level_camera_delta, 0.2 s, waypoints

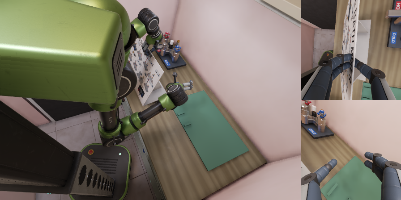R 246 626 553, 63 39 67, 76 -50 -41, 66, tips 0 -42 145, 12 41 147, -12 40 147. L 30 552 720, -23 96 18, 91 15 39, 0, tips 0 8 145, 12 -5 145, -12 -7 146. Base. Camera 1671, 7 82 56, 100 -8 0

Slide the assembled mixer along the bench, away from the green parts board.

R500500500500500500499t500500501i500501500m500501500 L522511509501500499500t500475485i500521488m500523487 B500500499
